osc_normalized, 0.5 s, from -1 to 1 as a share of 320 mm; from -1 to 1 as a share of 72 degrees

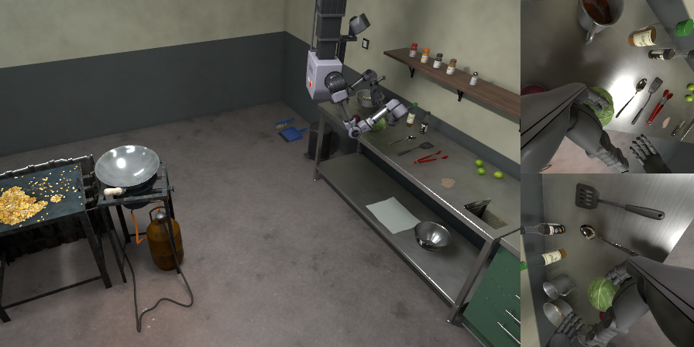R 509 -115 331, 4 99 -12, 20 -13 -97, 94, tips 15 -8 124, 25 101 125, 5 101 125, -16 101 122, -39 99 105. L 506 114 336, 2 -99 -12, -21 -12 97, 93, tips 15 8 124, 25 -101 126, 5 -101 125, -16 -101 122, -39 -98 105. Base. Camera -648 -2453 1595, 7 80 -59, 100 -8 1

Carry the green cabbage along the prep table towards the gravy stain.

[0.000, 0.000, 0.000, 0.000, 0.000, 0.000, -0.96, 0.000, 0.000, 0.000, 0.000, 0.000, 0.000, 0.000, 0.000, 0.000, 0.000, 0.000, 0.000, 0.000, 0.000, 0.000, 0.000, 0.000, 0.000, 0.000, 0.000, 0.000, -0.94, 0.000, 0.000, 0.000, 0.000, 0.000, 0.000, 0.000, 0.000, 0.000, 0.000, 0.000, 0.000, 0.000, 0.000, 0.000, -0.158, 0.420, -0.175]
